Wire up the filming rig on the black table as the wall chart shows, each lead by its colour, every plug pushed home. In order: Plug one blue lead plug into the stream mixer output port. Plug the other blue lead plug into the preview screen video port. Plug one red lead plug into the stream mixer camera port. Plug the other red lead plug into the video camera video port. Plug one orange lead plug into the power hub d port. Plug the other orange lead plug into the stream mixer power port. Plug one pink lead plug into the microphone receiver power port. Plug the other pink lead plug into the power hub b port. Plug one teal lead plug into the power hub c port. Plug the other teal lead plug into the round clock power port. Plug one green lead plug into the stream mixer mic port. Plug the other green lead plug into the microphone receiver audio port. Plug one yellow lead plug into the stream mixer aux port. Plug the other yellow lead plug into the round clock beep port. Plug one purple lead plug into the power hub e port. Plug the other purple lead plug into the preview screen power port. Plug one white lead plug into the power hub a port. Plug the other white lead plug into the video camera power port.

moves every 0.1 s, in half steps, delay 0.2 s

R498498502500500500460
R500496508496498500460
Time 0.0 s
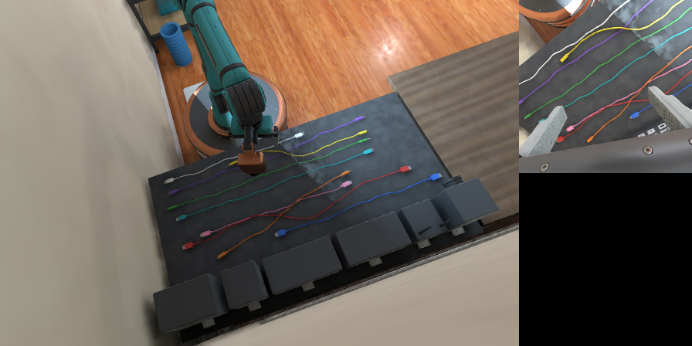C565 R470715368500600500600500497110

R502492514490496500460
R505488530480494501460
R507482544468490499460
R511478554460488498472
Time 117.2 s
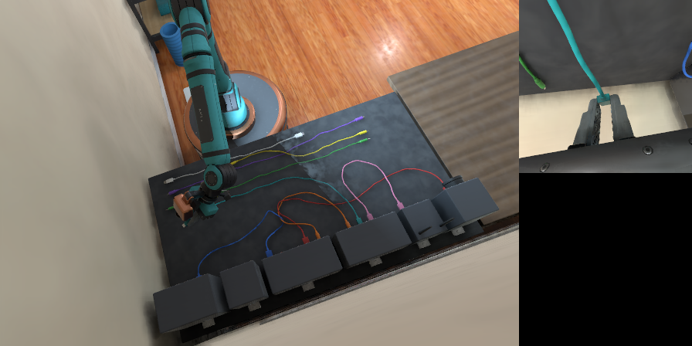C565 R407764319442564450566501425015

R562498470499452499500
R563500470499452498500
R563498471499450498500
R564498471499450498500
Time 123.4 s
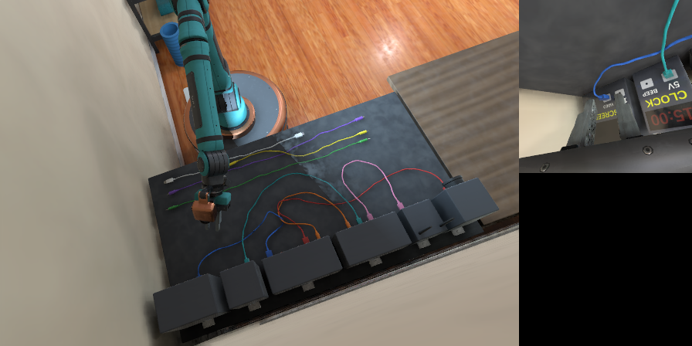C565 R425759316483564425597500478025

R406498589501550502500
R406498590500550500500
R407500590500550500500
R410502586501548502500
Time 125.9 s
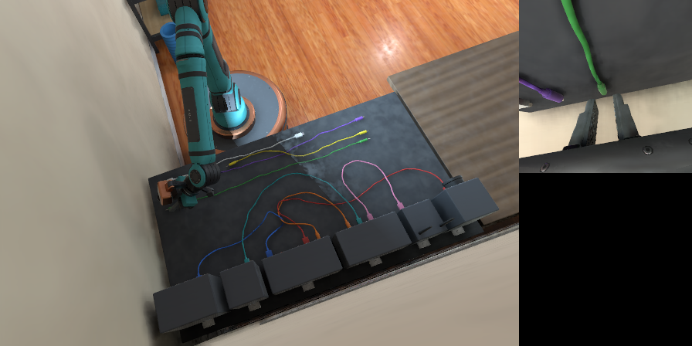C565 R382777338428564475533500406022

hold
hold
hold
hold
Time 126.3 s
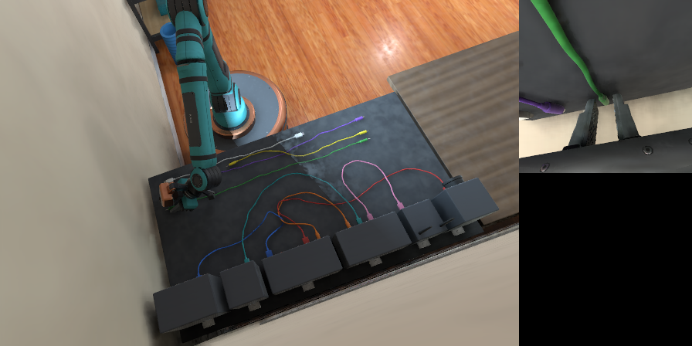C565 R382779338427564476532500405022

R499498502500500500478
hold
hold
hold
R499490502
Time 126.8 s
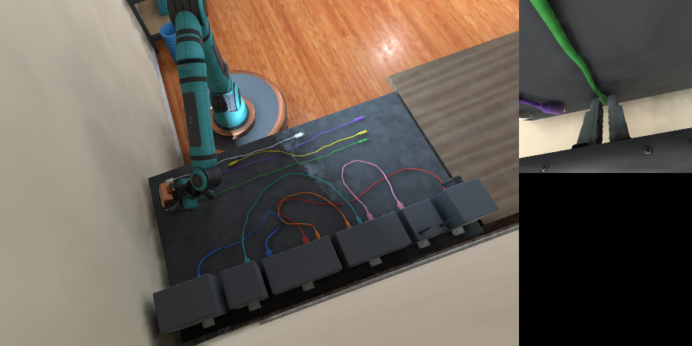C565 R382779338427564476532500405009

R499476502
R509454499500496500500
R523432493500490500500
R549424485500480500500
R576432476500468500500
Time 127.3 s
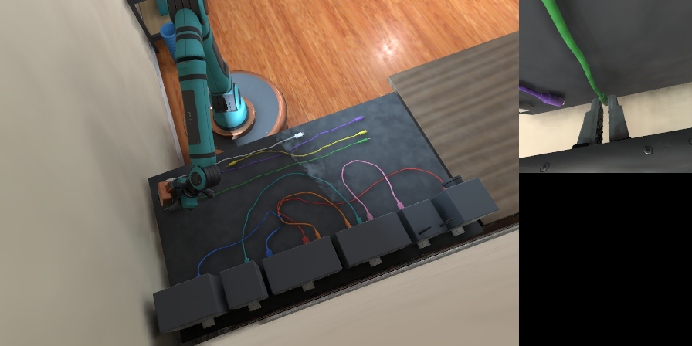C565 R383773338428564475533500406009

R598454469500460500500
R609476467500454500500
R614488466498452499500
R614496468498450499500
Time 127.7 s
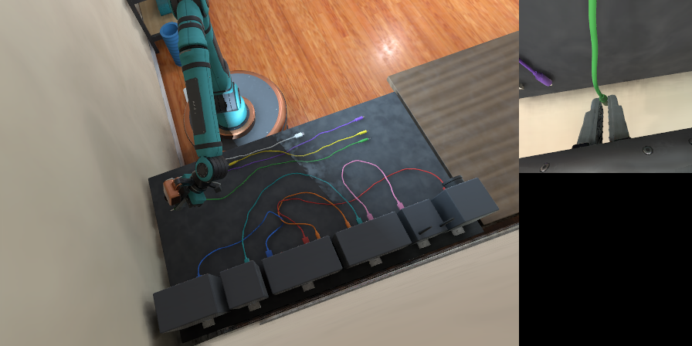C565 R397765333434564461551501414009

R615498471498450499500
R615500472500450497500
R615500473500450497500
R615498474500450497500
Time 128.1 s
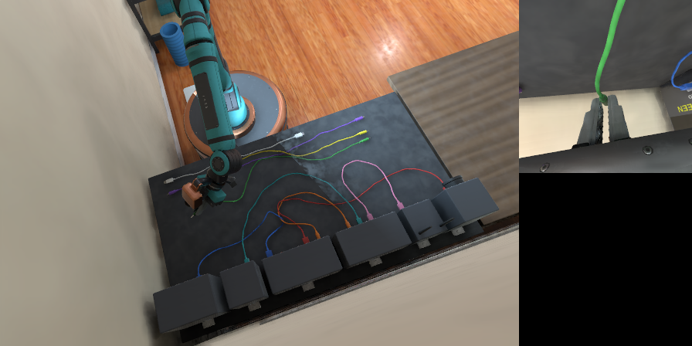C565 R416764328447564444573501431009

R615498473499452498500
R616498474499452498500
R615498474500452500500
R616498476500450500500
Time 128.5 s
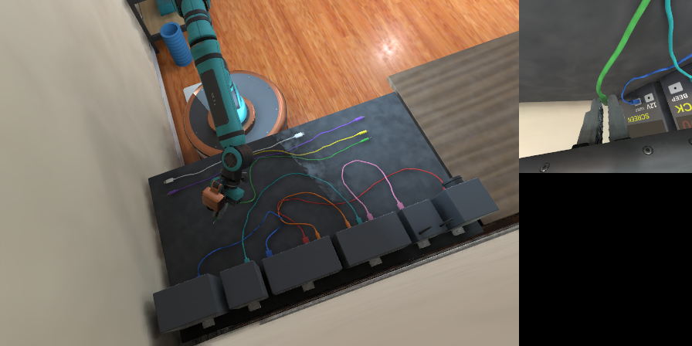C565 R435764323464564432589500454009

R617498477499450498500
R617500477499450498500
R618500477499450498500
R618500476500450498500
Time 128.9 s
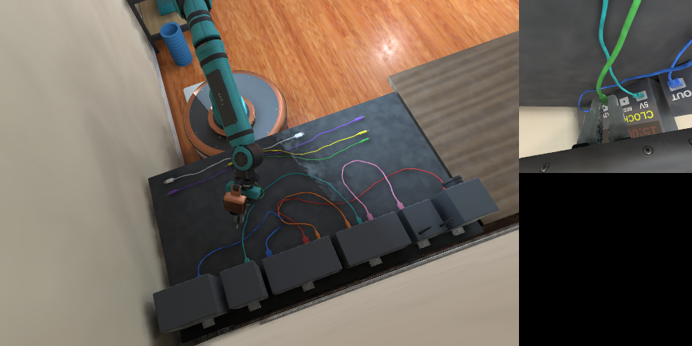C565 R454764319484564425598501480009

R619500472500450498500
R620506466500450498500
R620514459500452498500
R614520453500456498500
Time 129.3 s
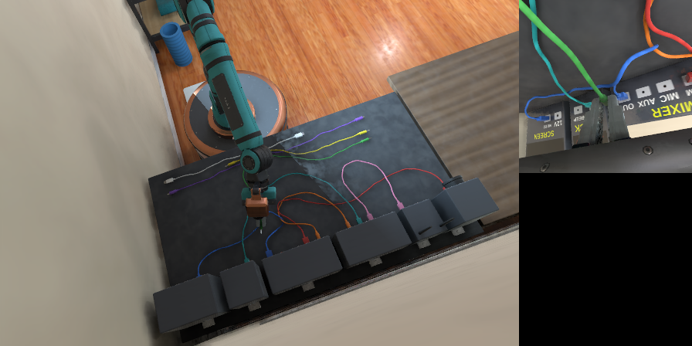C565 R474765314505565424600501508009

R594522453498464498500
R570518459498474498500
R542514474499484498500
R522506488
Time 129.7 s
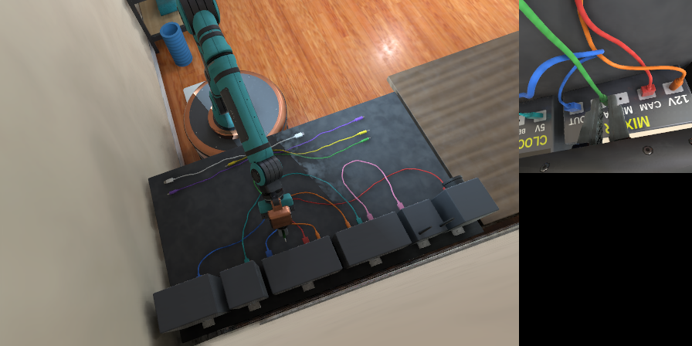C565 R491768307522565427596500529009

hold
R502496501
hold
hold
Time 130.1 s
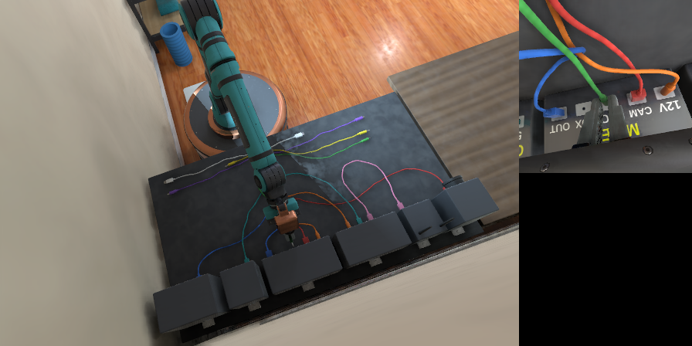C565 R494769305525564427595500532009

R497498501
R499500497
R500502494
R503504491
R504502489
R504498489
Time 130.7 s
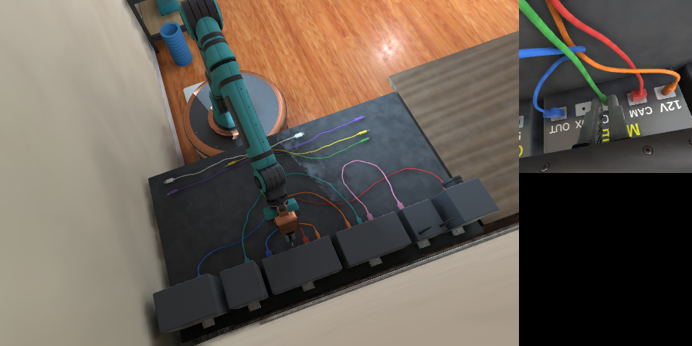C565 R494770304525564428595500532009

R504496489
R502496488
R501498490
R501498490
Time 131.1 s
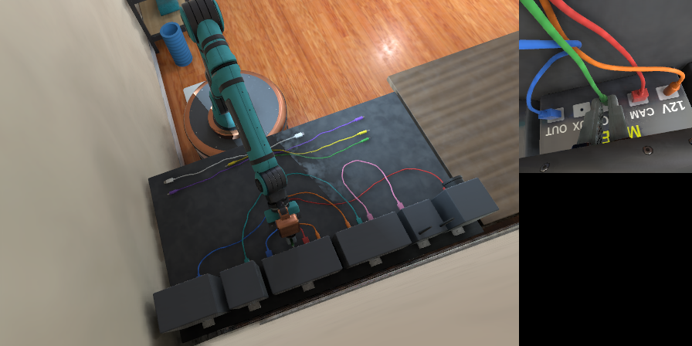C565 R495770302525564428595500532009

R502498488
R503498486
R503498484
R503496484
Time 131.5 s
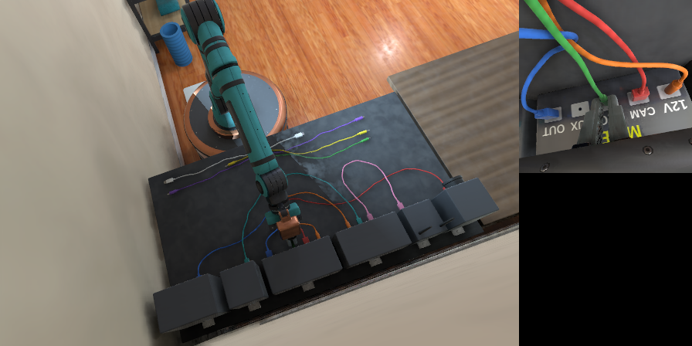C565 R495770300525564428595500532009

R504498482
R504498482
R502498488
R501498492
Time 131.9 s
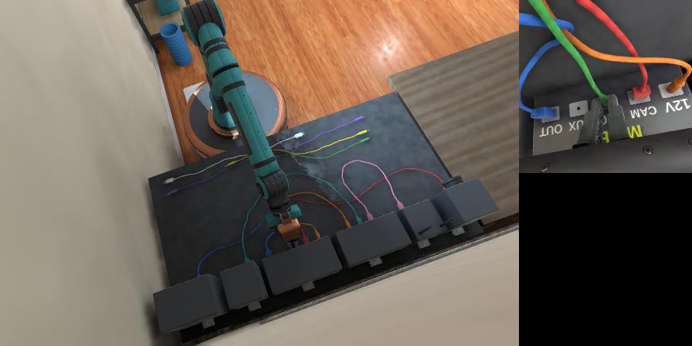C565 R496770299525565428595500532009

R499498496
R498498499
hold
hold
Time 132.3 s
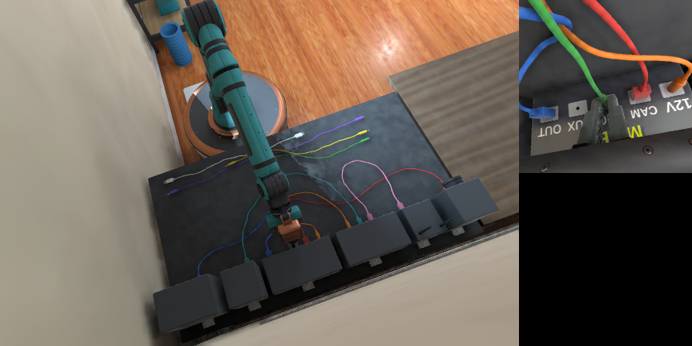C565 R496770298525565428595500532009

R499496502500500500500
hold
hold
hold
hold
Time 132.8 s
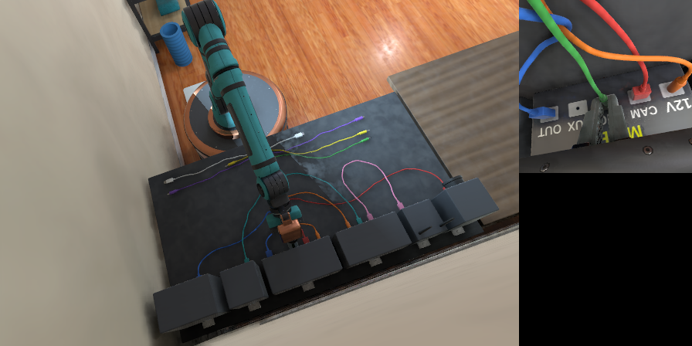C565 R496770299525565428595500532009

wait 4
R499496502500500500513
hold
hold
hold
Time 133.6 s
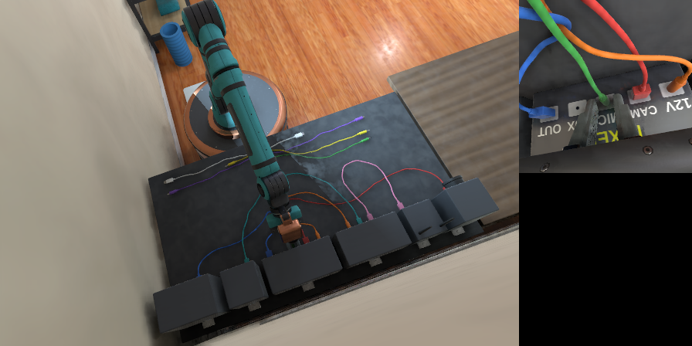C565 R496770299524565428595500532022

R496488507498500499500
R492470518
R496450530498496499500
R508440539498490499500
R528444554500480500500
R547458575500468500500
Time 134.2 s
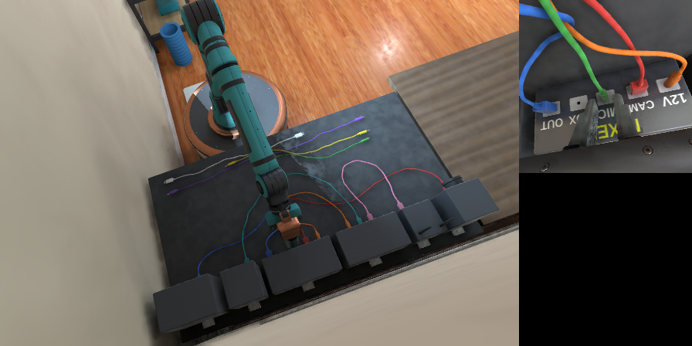C565 R496765301525564428594500533022

R563470596500458500500
R570482608500452500500
R573490611500452500500
R572496612501450498500
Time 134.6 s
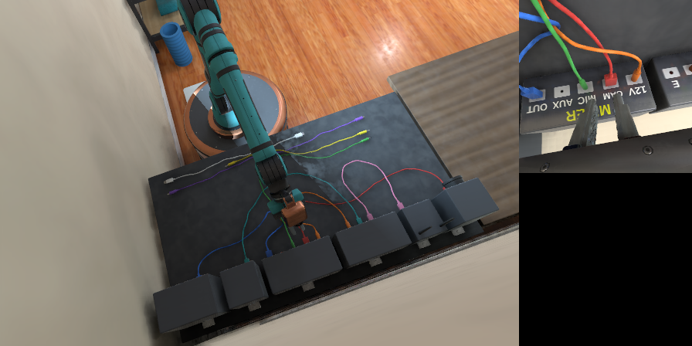C565 R505759316540565435585501552022

R572496613501450498500
R571496612501450498500
R571496614500450497500
R572498616501450499500
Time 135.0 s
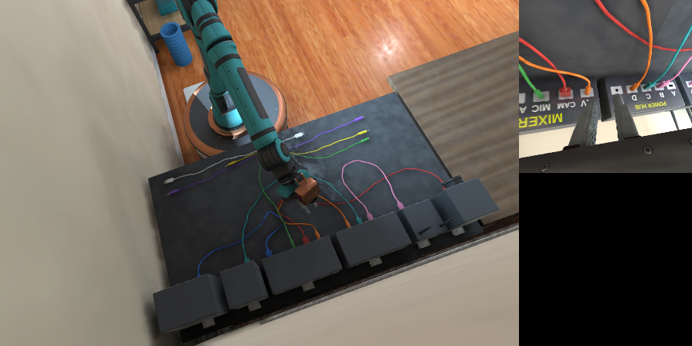C565 R515759332554565446570501571022

R569496616502450499500
R569496618502450499500
R568498615502450499500
R567498616502450499500
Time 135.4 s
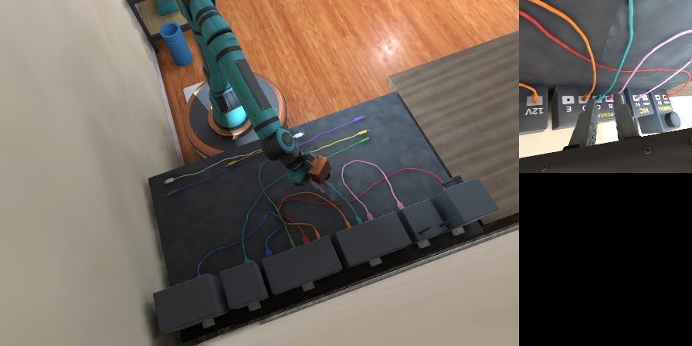C565 R527758350567565463548500588022

R567498615502450499500
R565496617500450500500
R566498617502450499500
R565498618502450500500
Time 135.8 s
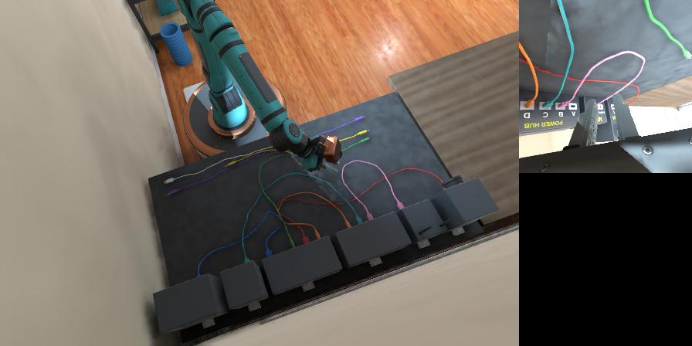C565 R539759369574565483522500598022

R561500612502452500500
R555500604502456498500
R544500585500462498500
R531500563502472498500
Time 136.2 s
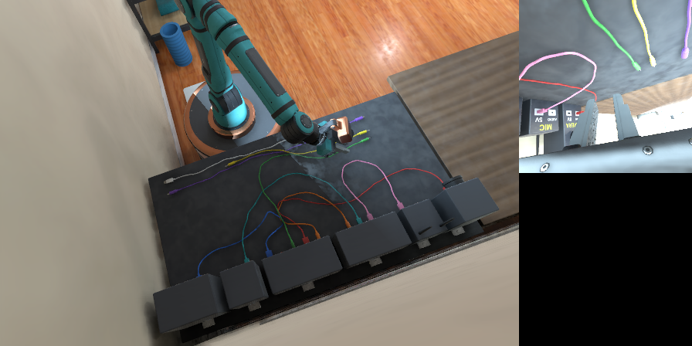C565 R550759388576565504495500600022

R519498537500482500500
R509498520
hold
hold
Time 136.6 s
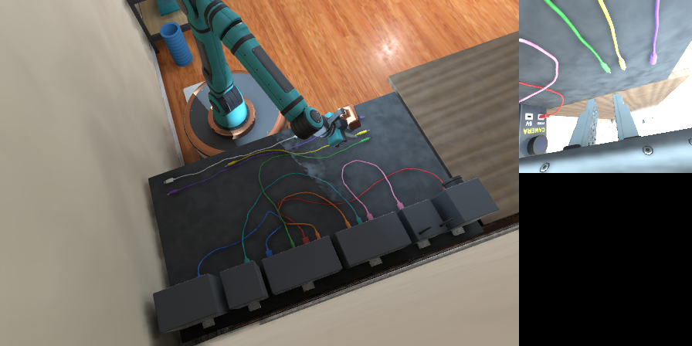C565 R555759398575564516479500598022

R498498502
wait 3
R519514506500496500500
R543532509500490500500
R566560515500480500500
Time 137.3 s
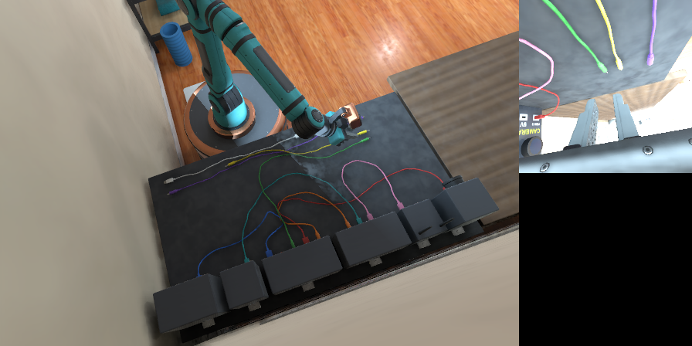C565 R555759398575564516479500598022

R574576518500476500500
R558582516500476500500
R536572511501480498500
R514552507501486498500
